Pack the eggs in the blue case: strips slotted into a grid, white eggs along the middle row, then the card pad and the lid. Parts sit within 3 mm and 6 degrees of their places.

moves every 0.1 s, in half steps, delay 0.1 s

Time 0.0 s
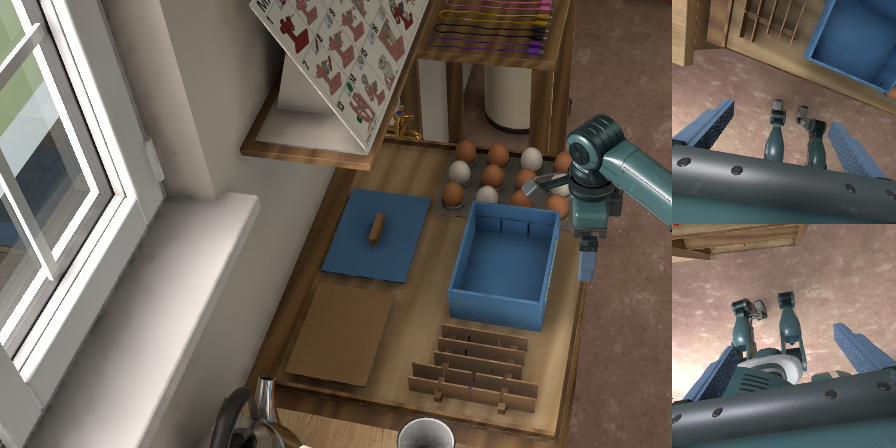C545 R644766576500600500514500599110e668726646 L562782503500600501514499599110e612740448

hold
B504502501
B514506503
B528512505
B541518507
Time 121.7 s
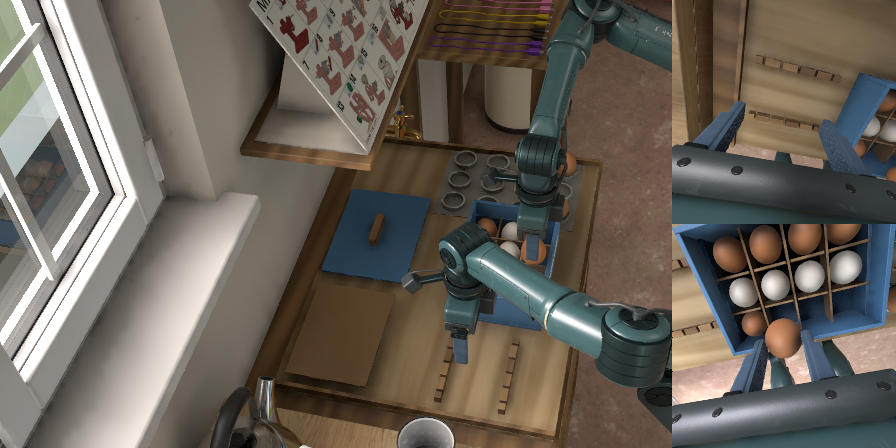C545 R550819538501600500529500596039e580747605 L515820493500600500528500596086e564754437

R500500500
R500502500
R500516500
R500534500
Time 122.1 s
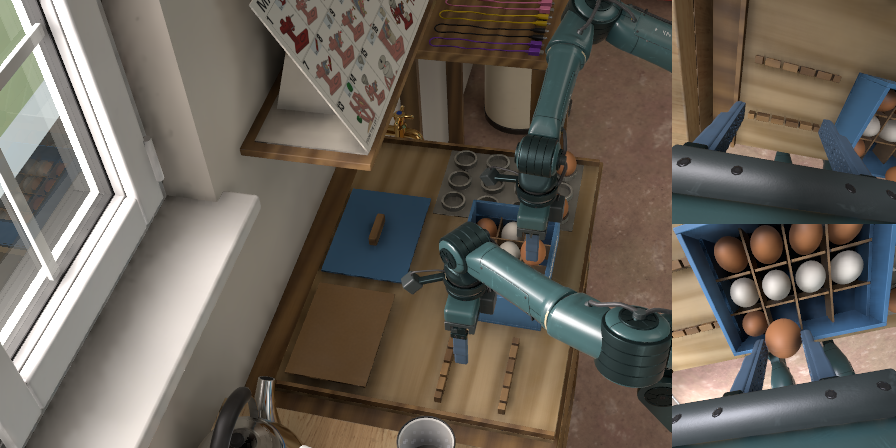C545 R550820538501600499529501596039e580747605 L516820493500600500528500596086e564754437

R501558502
R501576502
R501570502
R500552500
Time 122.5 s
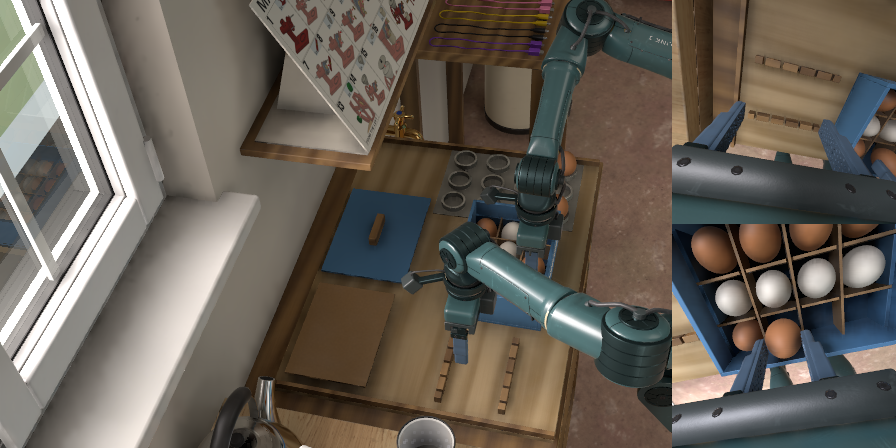C545 R550834539501600499529500596039e577754604 L515820493500600500528500596086e564754437

R500526500
hold
hold
R498500501500500500503
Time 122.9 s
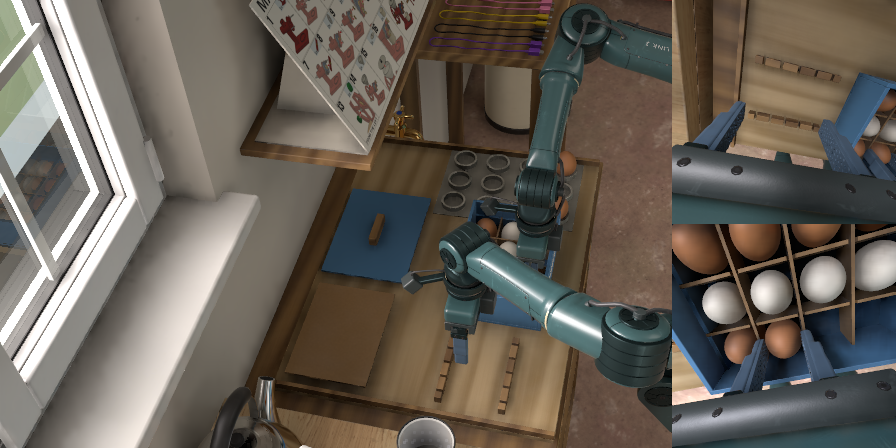C545 R550837539501600499529500596039e577756604 L516820493500600500528500596086e564754437

hold
R500500500
R502490499
R500476500
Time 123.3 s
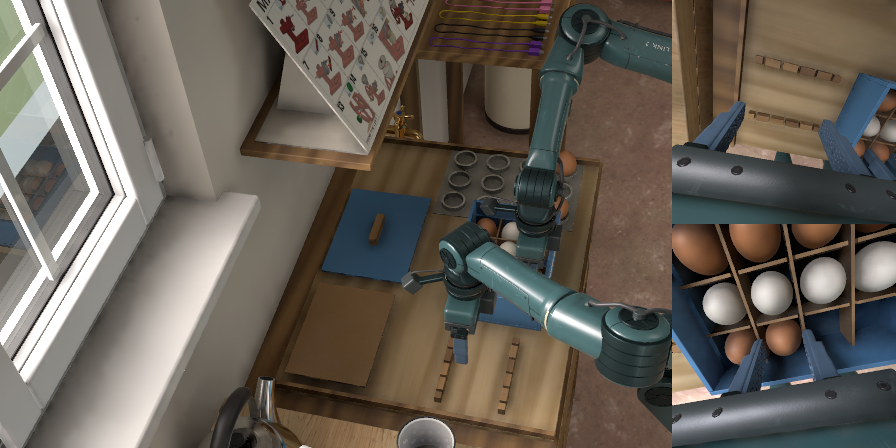C545 R550837539501600499529500596042e577756604 L515820493500600500528500596086e564754437

R498448501e509468504
R501426502
R514442535
R530474577500500500510
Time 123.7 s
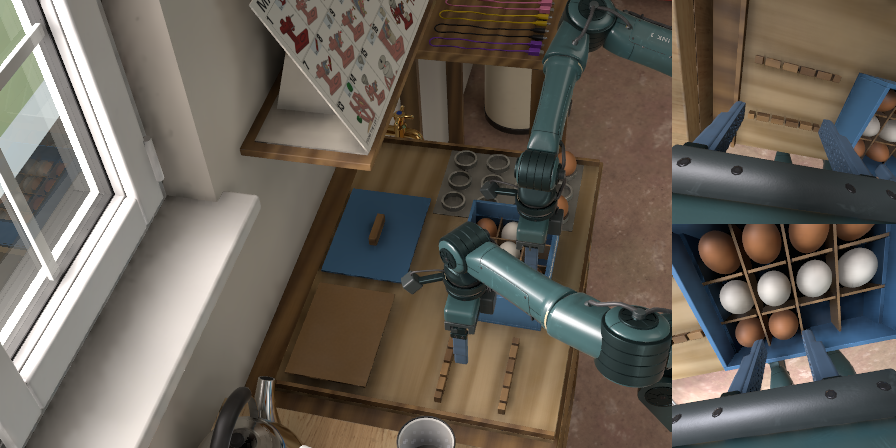C545 R551825541500600499529501596042e580749608 L516820493500600500528500596086e564754437

R540496603
R542500609e568500593
R543502606e576502589
R542502602
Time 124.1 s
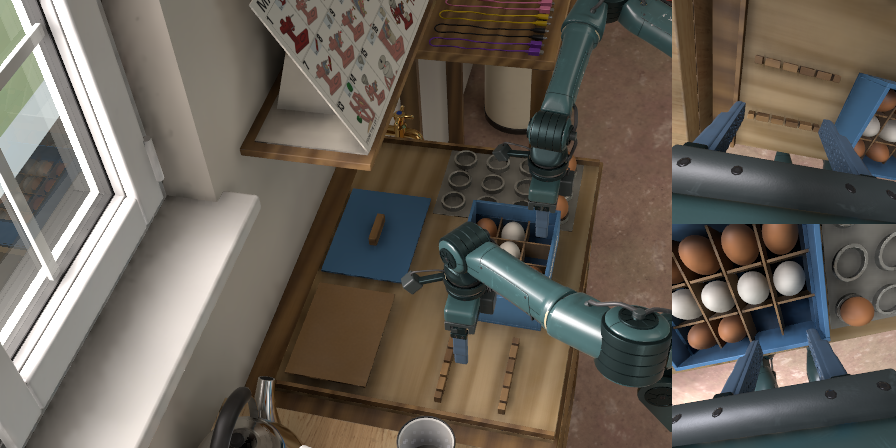C545 R558824561500600499529501596052e590749623 L516821493500600500528500596086e564754437

R540510601
R537520591
R528530567
R515534537
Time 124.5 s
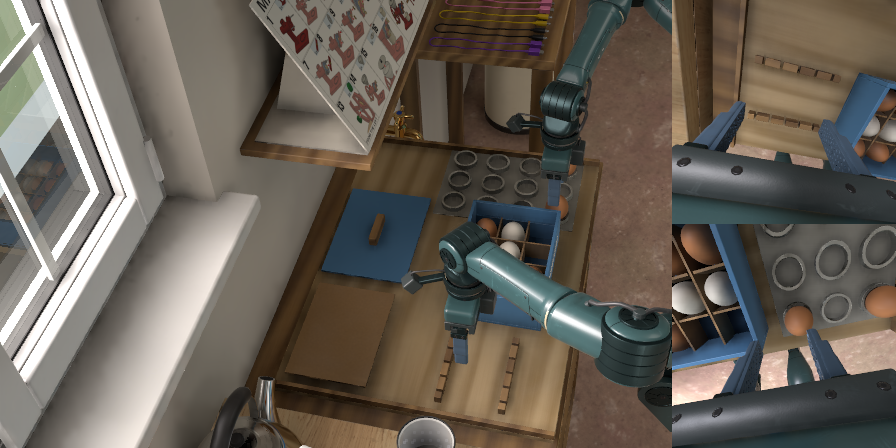C545 R566828582500600499529501596052e610755641 L516820493500600500528500596086e564754437

R504524515
R501510504
hold
hold
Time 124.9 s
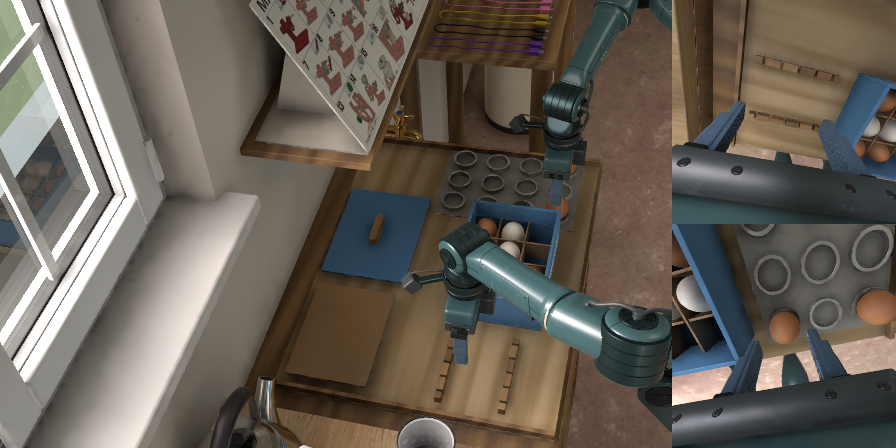C545 R567831584500600500529500596052e611757642 L516820493500600500528500596086e564754437

R502516499
R502532501500498500500
R502540501e490506495
R500534500e490502495
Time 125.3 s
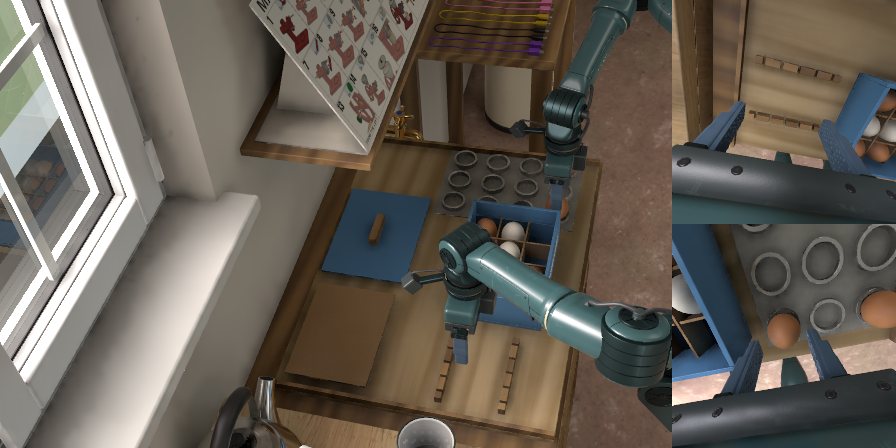C545 R567837584500600500528500596052e610758642 L515820493500600500528500596086e564754437

R500520500e496504499
Re498504499
R500500500
R499498498500500500485
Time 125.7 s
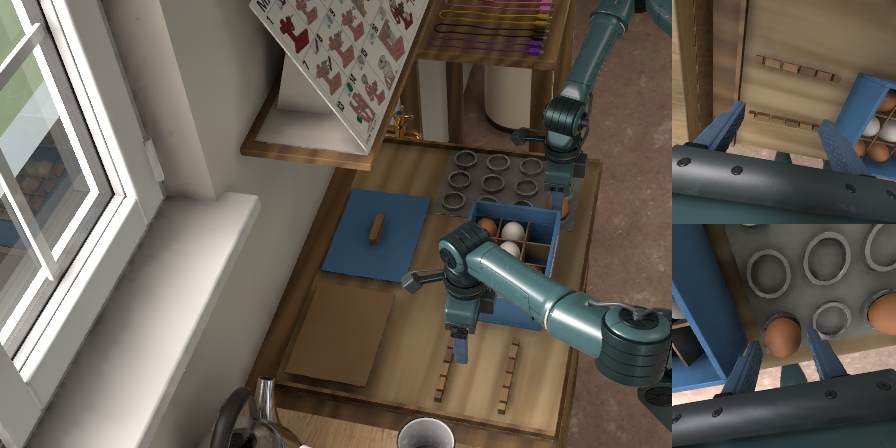C545 R567839584500600500528500596052e609758641 L516820493500600500528500596086e564754437

hold
R500500500
hold
R500498500
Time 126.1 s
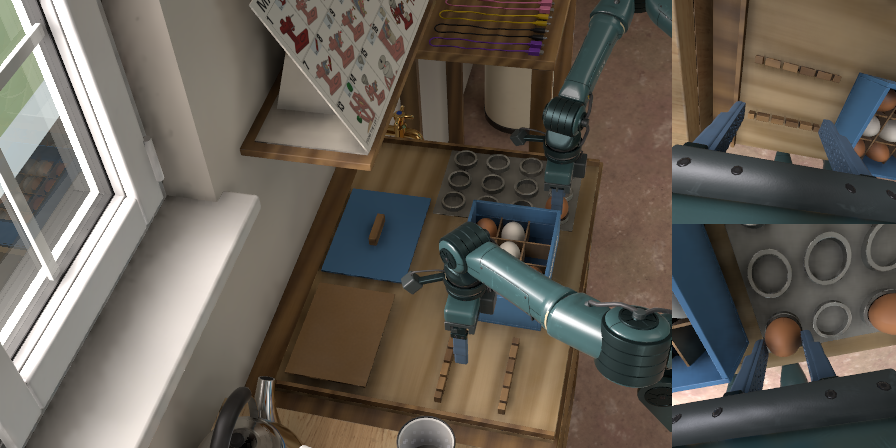C545 R567839584500600500528500596039e609758641 L516820493500600500528500596086e564754437

R500486500
R498468501
R498442501
R498420499
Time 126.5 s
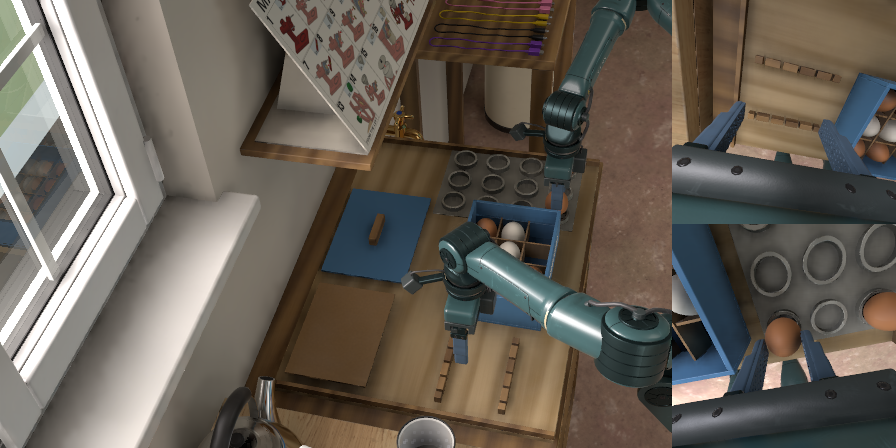C545 R567833584500600500528500596039e611756642 L515820493500600500528500596086e564754437

R493414483
R486424467
R475458443502502499500
R466488425e429468441
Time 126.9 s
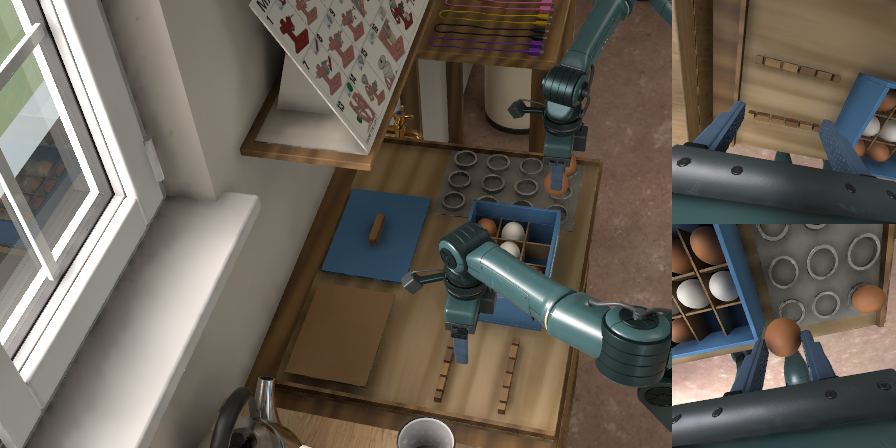C545 R564818577500600500529500596039e607750638 L516820493500600500528500596086e564754437

R463504415e424474432
R460504414e428486431
R464506419498500501500e437494435
R469506428e449494440
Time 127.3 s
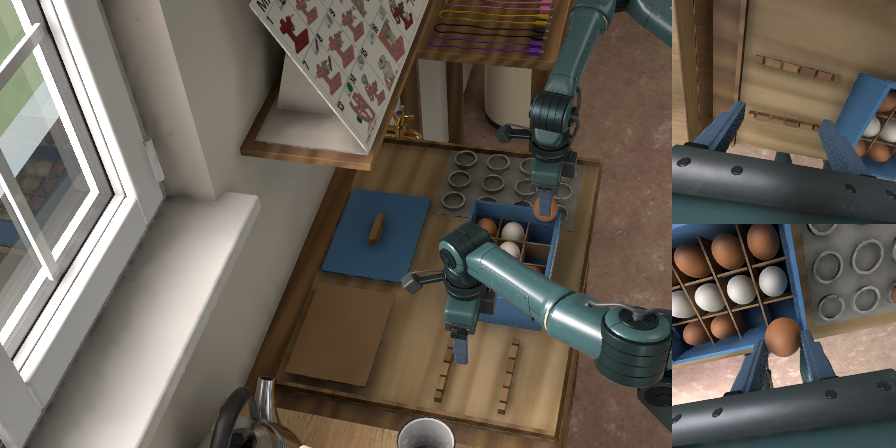C545 R557819559501600500529500596039e592746624 L515820493500600500528500596086e564754437

R476502446
R486500465
R494500485
hold
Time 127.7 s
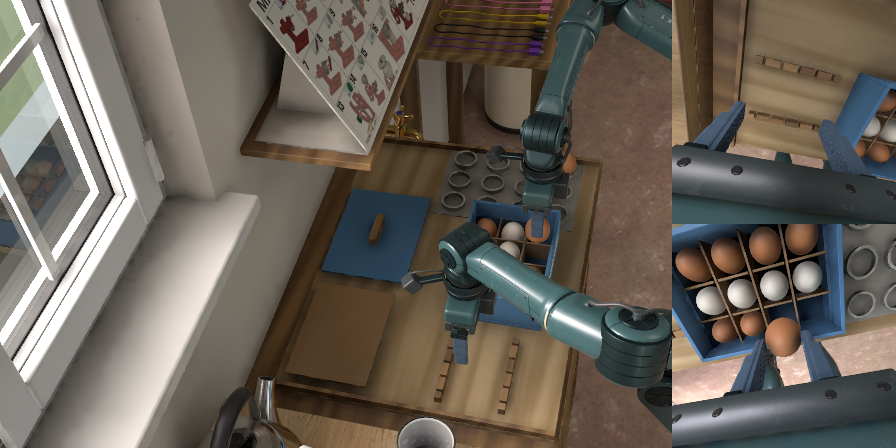C545 R553819551501600500529500596039e587746616 L515820493500600500528500596086e564754437

R500500500
R500500500
R500502500
R500516500
R501534502
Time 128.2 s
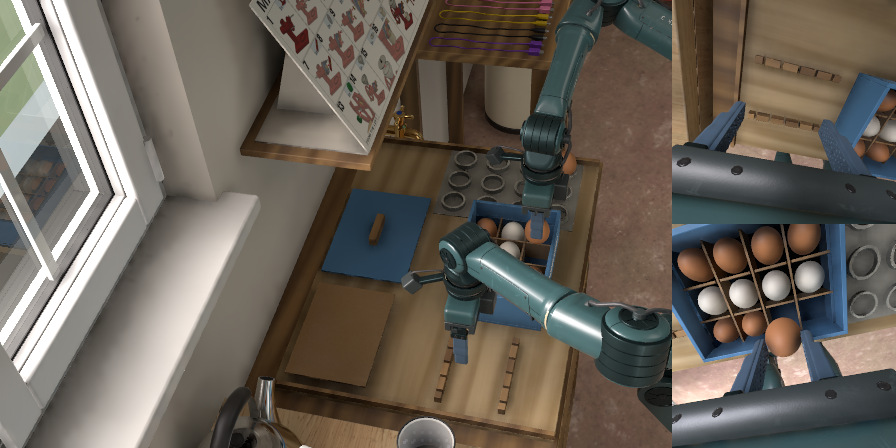C545 R553820551500600500529500596039e586746616 L516820493500600500528500596086e564754437

R501560502
R500576500
R502570499
R500550500e490518493
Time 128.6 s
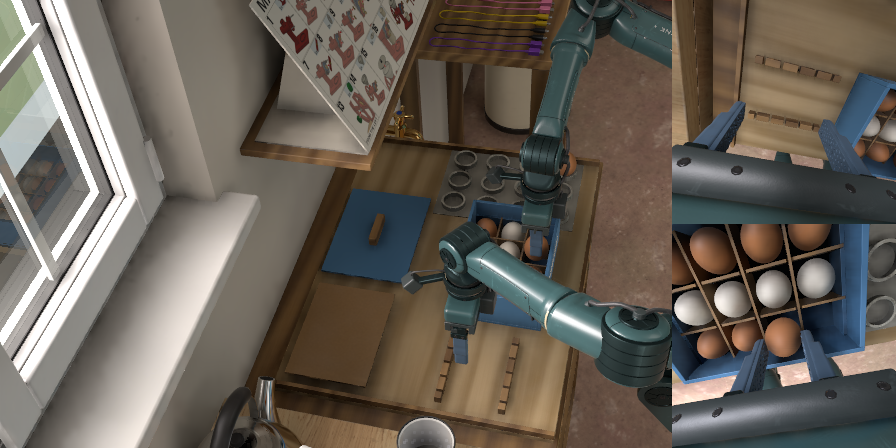C545 R553833551501600500529500596039e584752616 L515820493500600500528500596086e564754437

R500528500
hold
hold
R501500502500500500503
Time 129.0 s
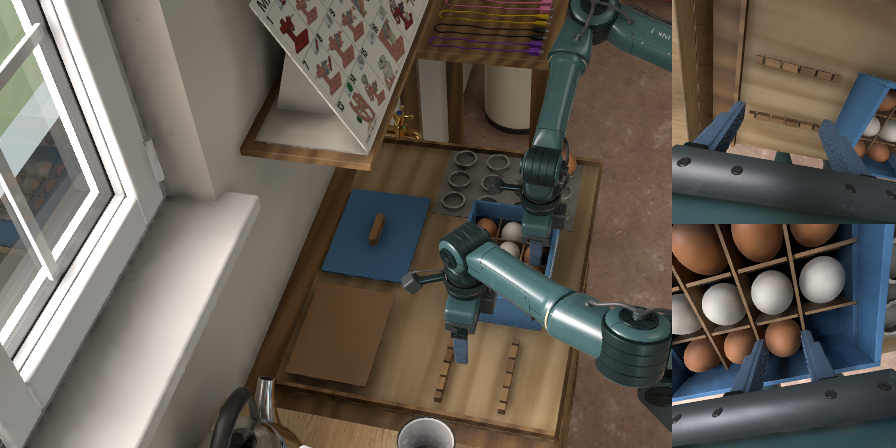C545 R553837551500600500529500596039e582754615 L516820493500600500528500596086e564754437

hold
R500498500
R500488500
R500470500
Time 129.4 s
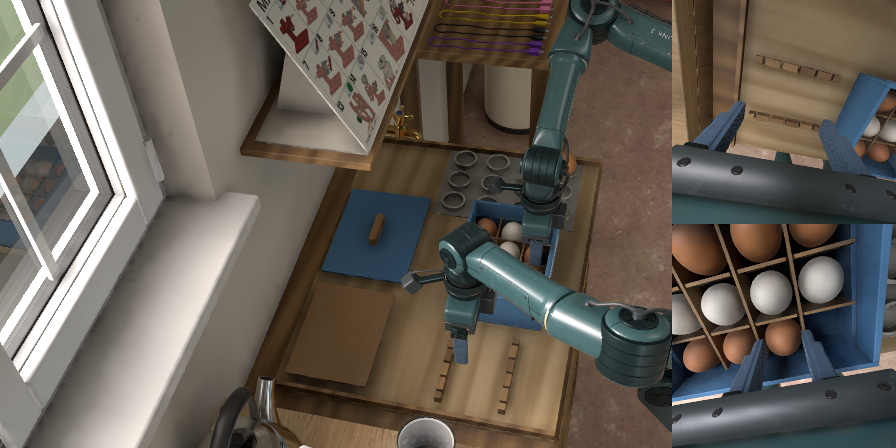C545 R553837551500600500529500596042e583754615 L515820493500600500528500596086e564754437

R500442500
R502426506
R514448540
R529482577499500498511
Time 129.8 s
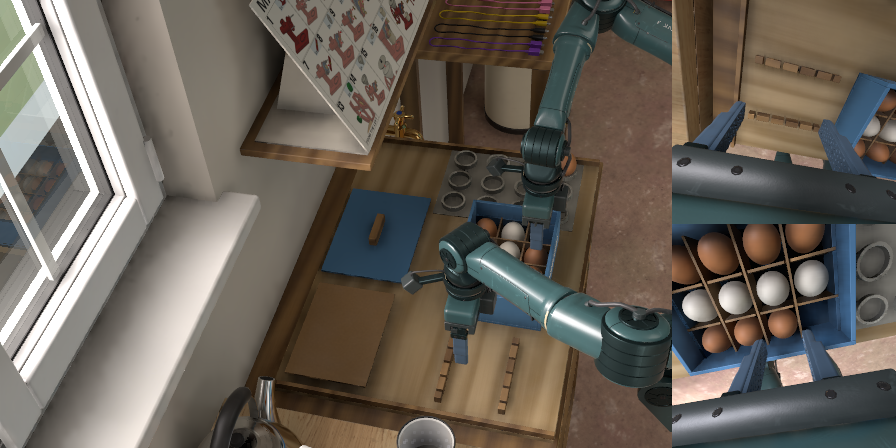C545 R554825554500600500529500596042e587749619 L515820493500600500528500596086e564754437

R537500598e568504578
R539500599e575506574
R538500597e581514570
R537500600e589522570
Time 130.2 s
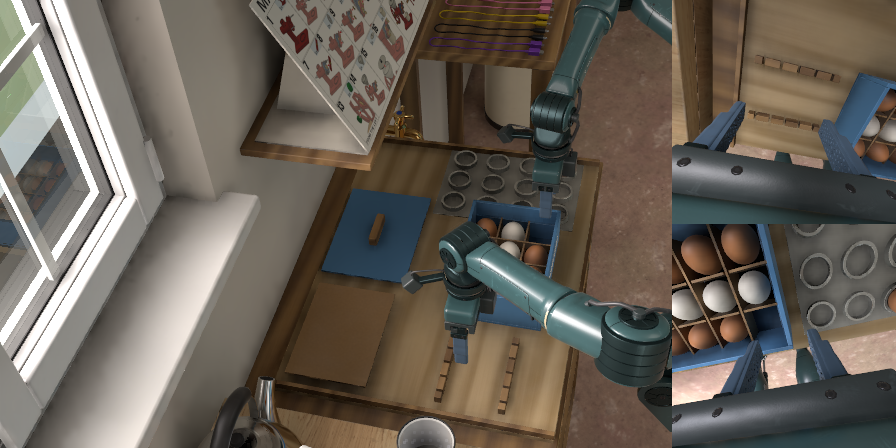C545 R562824575500600499529501596053e604751636 L515820493500600500528500596086e564754437

R537502600e593528563
R537500600e597534555
R537500598502498499500e599540548
R534502596e594548537
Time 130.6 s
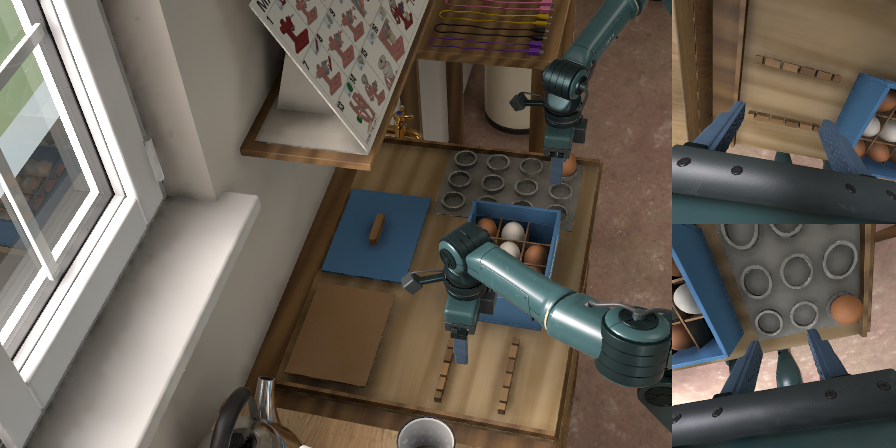C545 R570824597500600499529501596053e624758648 L516820493500600500528500596086e564754437

R532514589e587552529
R529528579
R519534553
R510532528
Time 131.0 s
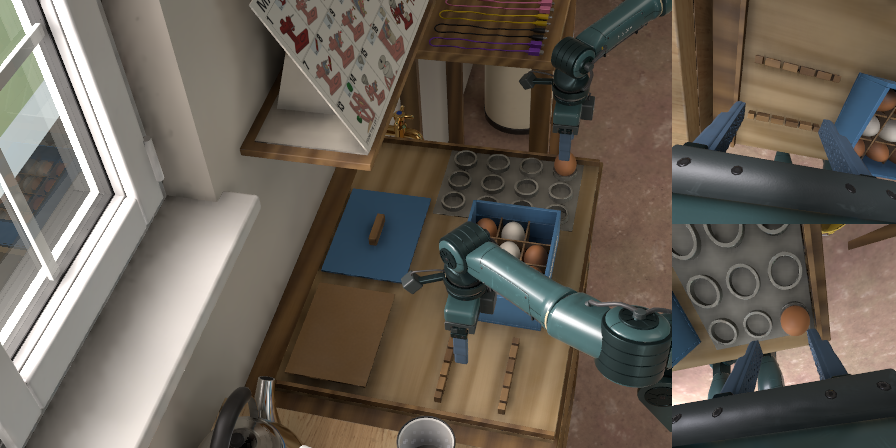C545 R576829613500600499529500596053e640767652 L516820493500600500528500596086e564754437

R503518510
hold
hold
R499516502
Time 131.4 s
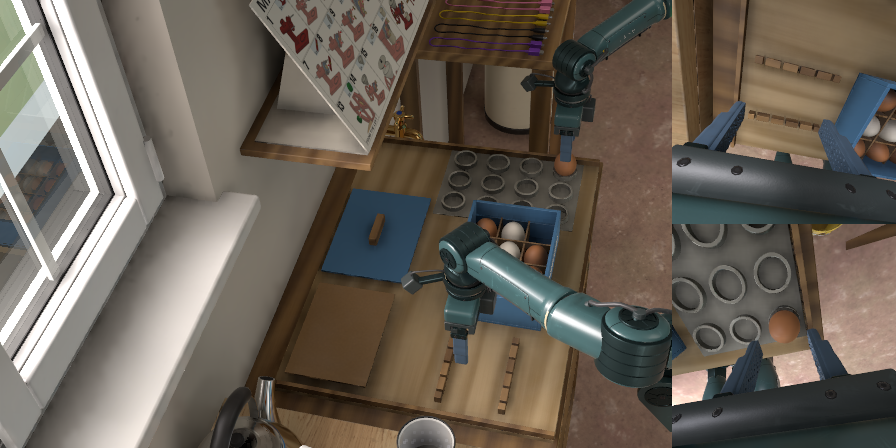C545 R576831614500600500529500596053e640768652 L516820493500600500528500596086e564754437

R499534502
R501540502
R500534500
R500520500501500502500
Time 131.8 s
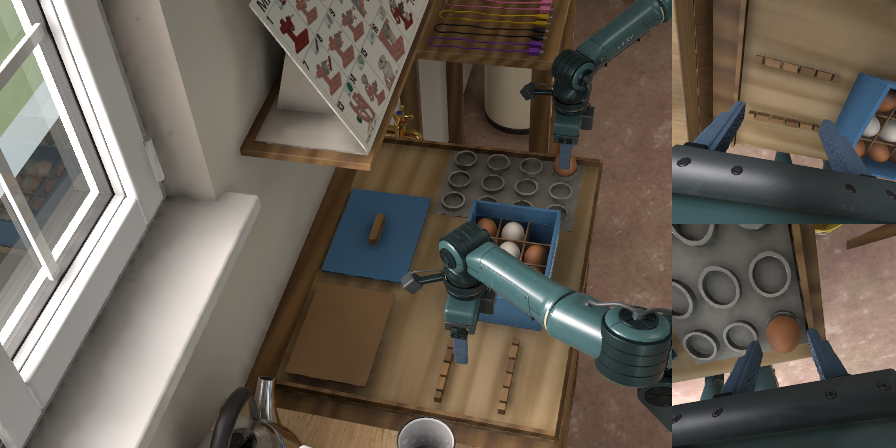C545 R576839614501600500529500596053e639769652 L515820493500600500528500596086e564754437

hold
hold
R500500500500500500484
hold
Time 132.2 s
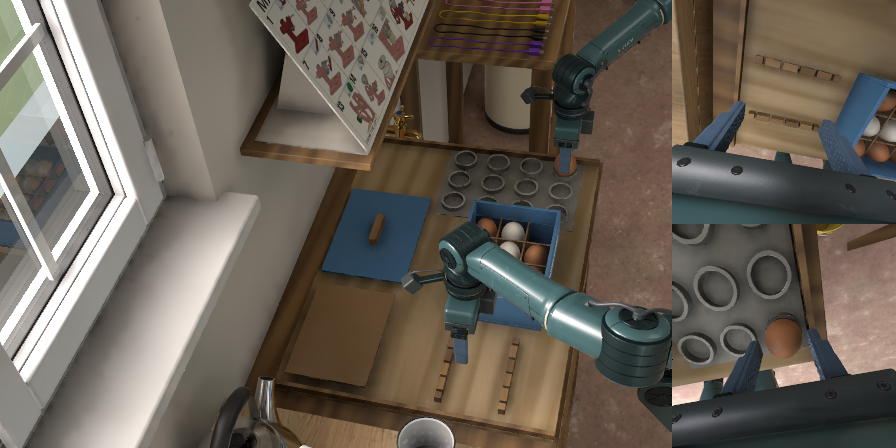C545 R576840614500600500529500596049e639769652 L516820493500600500528500596086e564754437

hold
hold
R500498500
R500486500
R500468500
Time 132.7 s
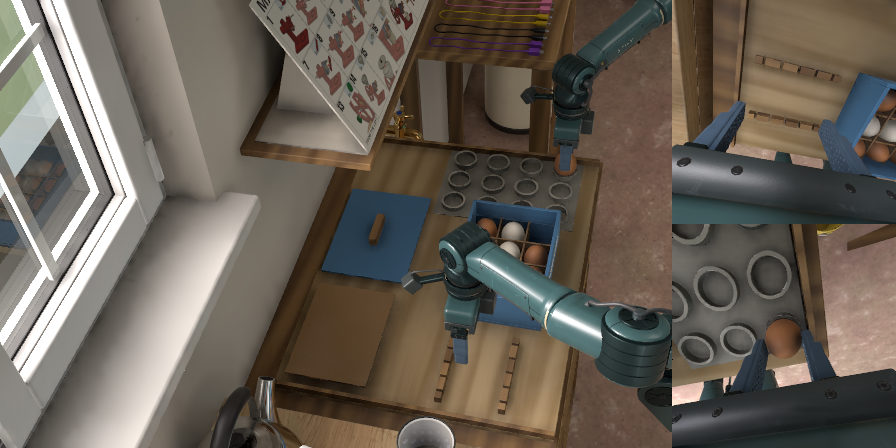C545 R576839614500600500529500596040e639769652 L515820493500600500528500596086e564754437

R500440500
R498418499
R491414484
R486424465
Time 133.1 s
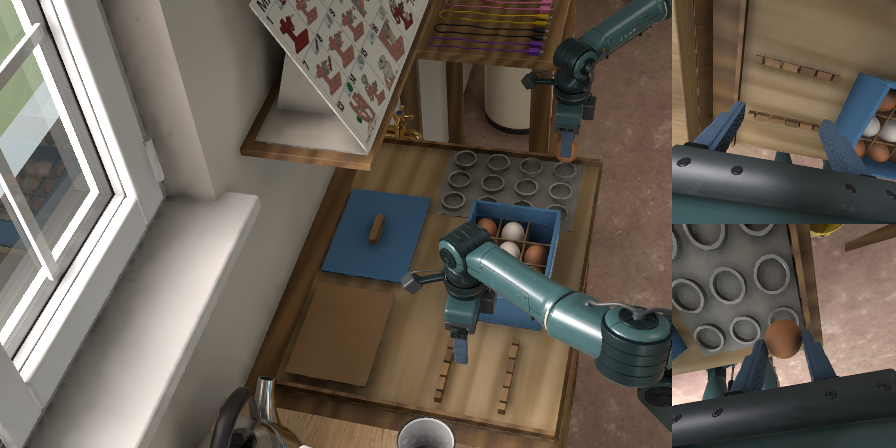C545 R576826614500600500529500596040e640767652 L516820493500600500528500596086e564754437

R475456434
R466486410
R460502397
R459504395
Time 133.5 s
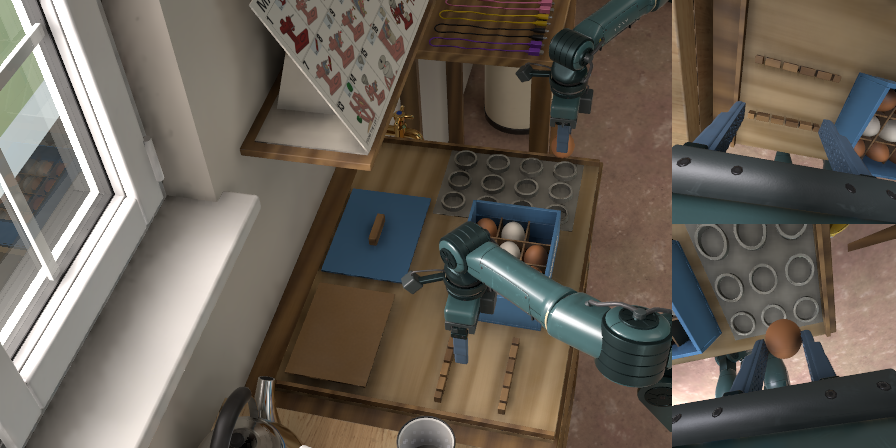C545 R570818599500600501528499596040e623759648 L516820493500600500528500596086e564754437

R460504397498502501500e400464450
R459504395e404466442
R460504399e408474433
R462504403e418482434
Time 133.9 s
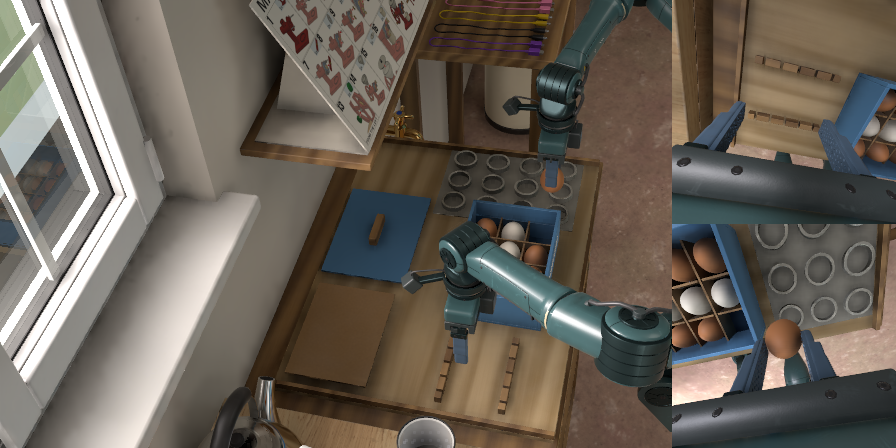C545 R562819576500600500529500596040e602753635 L516820493500600500528500596086e564754437

R473502427
R482500451
R491500477
hold
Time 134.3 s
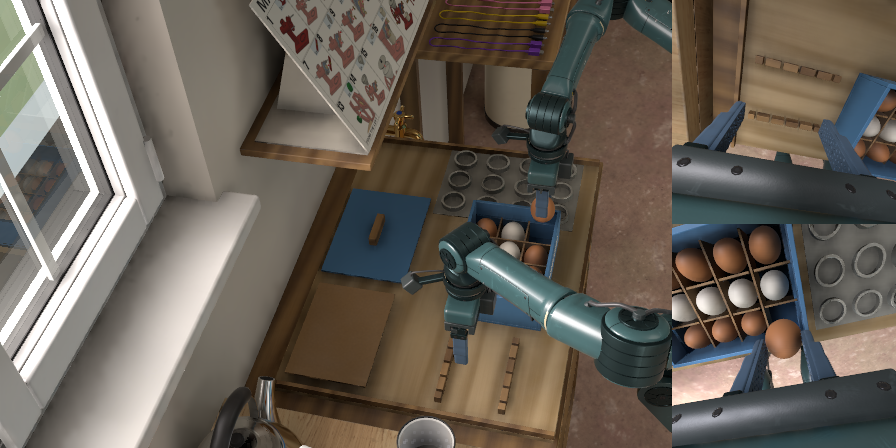C545 R557819562500600500529500596040e593751627 L515820493500600500528500596086e564754437

hold
hold
hold
hold
R499500502
